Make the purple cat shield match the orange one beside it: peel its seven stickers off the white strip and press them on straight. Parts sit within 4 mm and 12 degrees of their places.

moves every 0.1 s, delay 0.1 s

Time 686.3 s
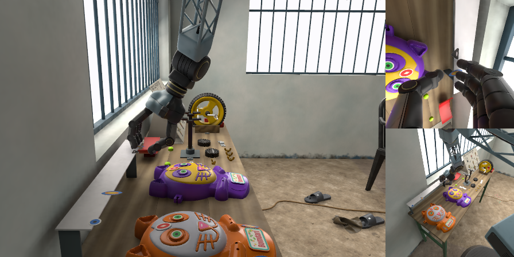C515 R463567461450586504414450507027t500474676i530524678m500524678r470524678e524419389

hold
hold
R500500500
R501496500t500502500i500498500m500501500
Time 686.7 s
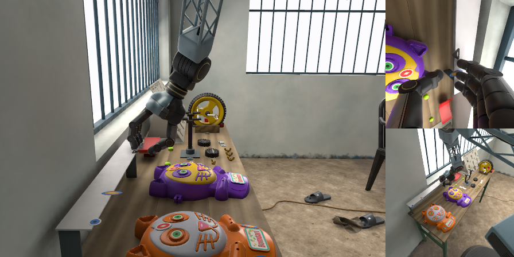C515 R463567461449586504414449507028t500474676i530524678m500525678r470524678e524419389

R502489500500500501500t500505500i500495500e502493496
R505483499500500503500t500505500e503490493
R509486498500500509500t500505500i500495500
R511491498501500514500t500505500i500495500
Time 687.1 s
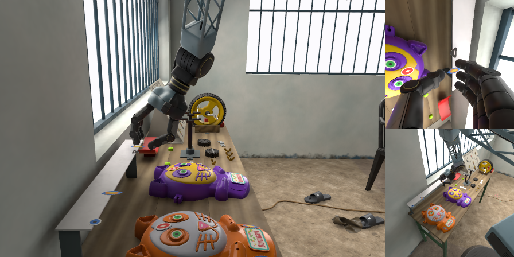C515 R464562460447584504416446507024t500478676i530520678m500525678r470524678e525416388

R513495499501500518500t500505500i500495500
R513495499502500519500t500505500i500495500
R513496500502500520500t500502499i500499500m500499500r500498500e493525499
R511497500501500520500t500510496i500495498m500494499r500493498
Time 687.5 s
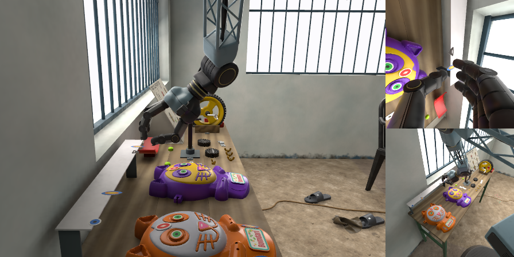C515 R469559460428569505431427506019t500483676i530515678m500525678r470524678e524419386

R508500501501499521500t500502500i500498500m500498500r500497500
R505502502501498521500t500501501m500496500r500496500
R503504503501498520500m500497501r500497501
R501504502501497520500m500496500r500496500
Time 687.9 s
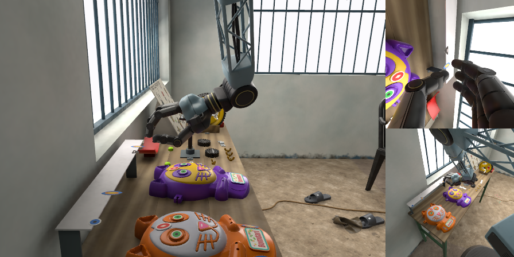C515 R471559460411546505454411503012t500486675i530512678m500522678r470519678e521431390

R501504502501497519500m500496500r500495500e497541523
R501504502500498518500m500495500r500495500e498538520
R501503501500498515500m500495500
R500502501500498511500m500495500
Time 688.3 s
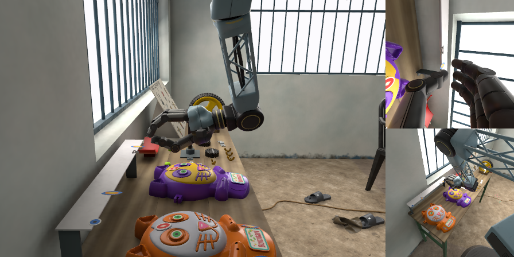C515 R471560461403522502478403501008t500486676i530512678m500517678r470514678e520446399

R501502501500499507500t500506498i500497499m500498499r500498499
R501501500500499505500t500500499i500499500m500498500r500499500
Rt500499500i500500501
R500500501i500501501
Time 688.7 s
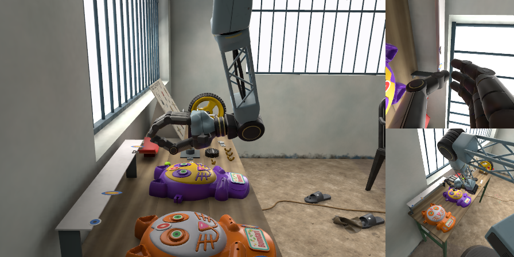C515 R472560461401513501487401501002t500488675i530511678m500513678r470512678e520452403

R500500501500500501500i500501500
hold
hold
R500500500
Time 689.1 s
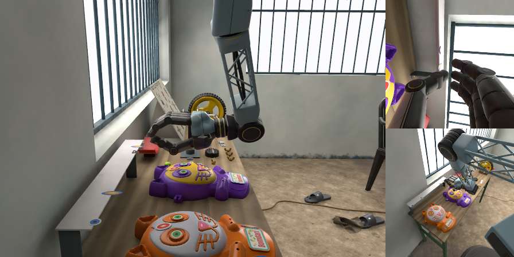C515 R471560461401512501488401501004t500486676i530512678m500513678r470512678e520453404

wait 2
R497507500
R495515500
R493520500
R492519500
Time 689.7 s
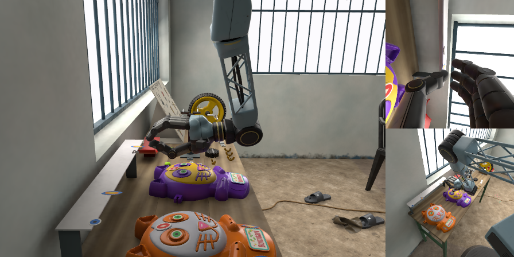C515 R470564461401512501488401501004t500486676i530512678m500513678r470512678e520456405

R492514499
R491509499
R491504500
R492501500
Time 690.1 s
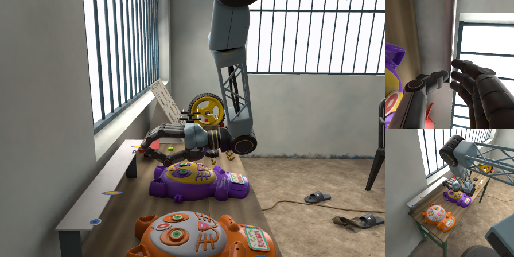C515 R466570461401512501488401501004t500486676i530512678m500513678r470512678e521461406

R495500500
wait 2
Rm500499500
hold
R500499500
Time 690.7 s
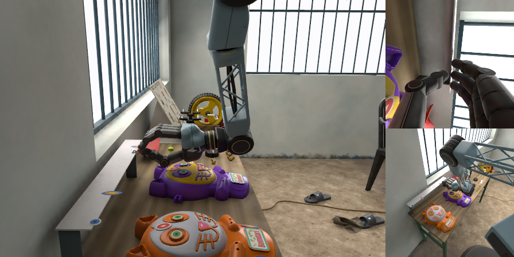C515 R464570461401512501488401501004t500486676i530512678m500513678r470512678e521461406

R499498501
R499498501
R500498500
R500498500
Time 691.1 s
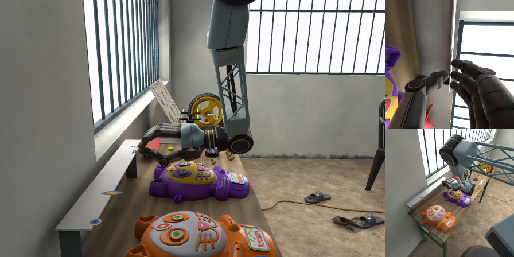C515 R464569461401512501488401501003t500486676i530512678m500512678r470512678e521460406

R500497500
R500497500
R501497500
R502496500
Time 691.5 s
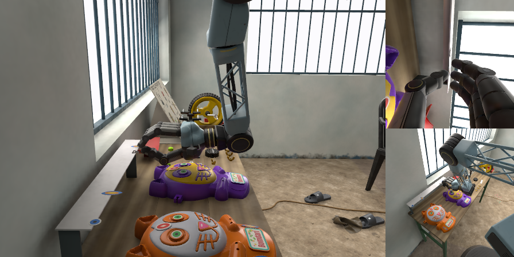C515 R464568461401512501488401501003t500486676i530512678m500512678r470512678e521459406

R503495500e499496495
R504493500
R506492500
R508489500
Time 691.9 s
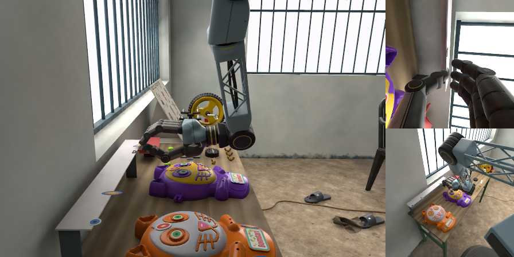C515 R465566461401512501488401501003t500486676i530512678m500512678r470512678e520458404

R512490500500500500500t500498500i500502500m500502500r500502500
R517495502500500498500t500494500i500505500m500506500r500506500
R525501506499499496500t500491500i500509500m500509500r500509500
R535504509497499494500t500490500i500510500m500511500r500510500
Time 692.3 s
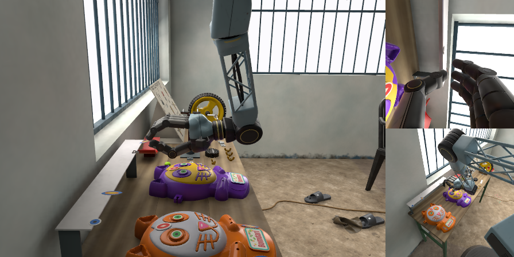C515 R472563461401514501486401501009t500483676i530515678m500515678r470515678e520455404

R543505511497499493500e501502508
R549505511497498492500e501505509
R552506512497498491500r500502500e502507512
R553507513496498491500e503509516
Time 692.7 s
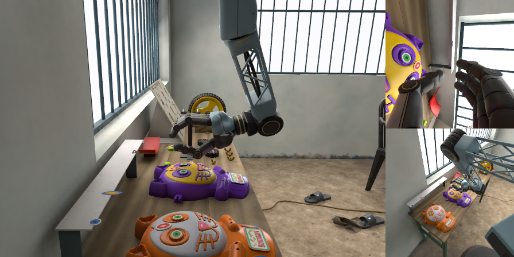C515 R491566466403525498475403505026t500475676i530524678m500524678r470523678e521455408

R553506513496498491500e503511515
R554507512496498490500
R552507512496499491500e506504527
R549506512497499492500e512490546
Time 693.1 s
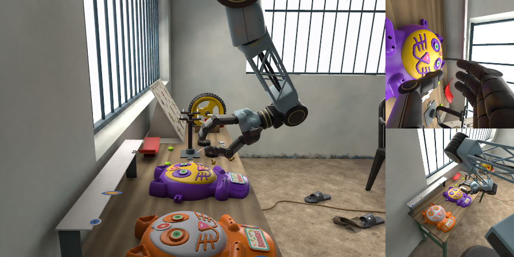C515 R513568471408538495461408509027t500474676i530524678m500524678r470524678e522459414

R545505512497498492500e516479556
R537503510497498493500
R528503506497498494500e514485538
R518503503e513484531
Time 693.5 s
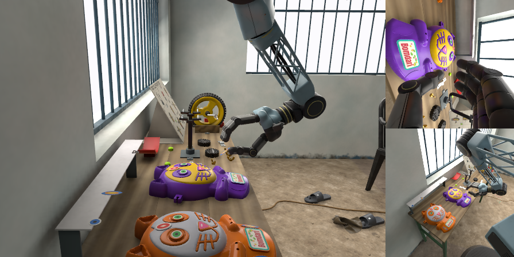C515 R531571475412547492452413512027t500474676i530524678m500525678r470524678e528455432

R511501504499499498500e510486522
R506501502e507491514
R501499500e505490510
R501500501500500499500e503495505
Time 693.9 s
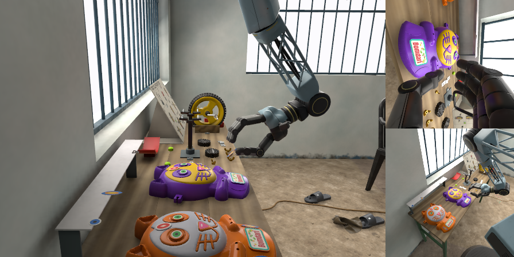C515 R535571476413549490450414513027t500474676i530524678m500525678r470524678e532449443

Re501496502
hold
hold
hold
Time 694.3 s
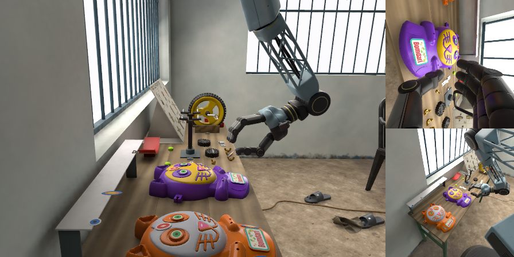C515 R536572476414550491449415513027t500474676i530524678m500525678r470524678e533448444

R500506500497500502500e506505512
R500512500494500504500e513508525
R500517502492500505500e520511535
R501519502491500505500e524514538
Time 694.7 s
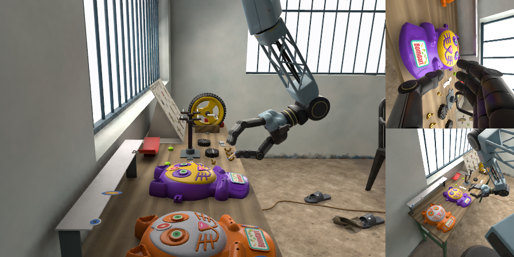C515 R535575476412546488452414518027t500474676i530524678m500525678r470524678e536449449

R501517501492500505500e523514535
R502514501494500504500e520511528
R503511500497500504500
R505512499e513510518
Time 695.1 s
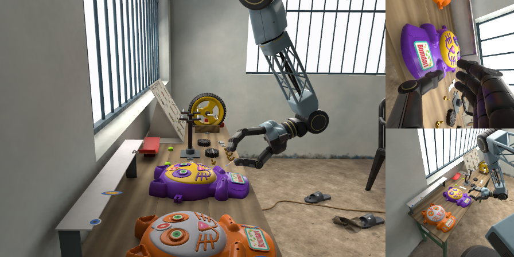C515 R536582477409538484459413526027t500474676i530524678m500525678r470524678e545454463

R504507499e513500516
R504505499500500498500e508494510
R503503499500498494500
R500501499501497490500
